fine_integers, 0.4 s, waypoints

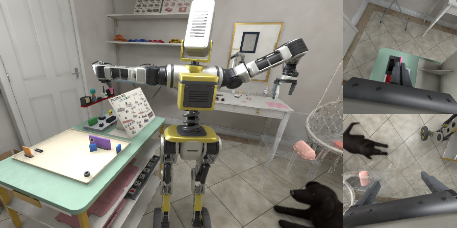R 192 -649 338, 0 0 -100, 0 100 0, 110. L 507 604 278, 56 -18 -81, -31 -95 0, 3. Base. Camera -798 163 560, 93 -6 -37, -5 -100 4
19235,-64939,33845,4,31414,2,11000,50679,60447,27788,28613,-4558,9261,259,0,0,0

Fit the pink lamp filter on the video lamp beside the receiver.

19218,-64943,33845,5,31414,1,11000,50663,60481,26749,28613,-4553,9267,44,-1,3,3
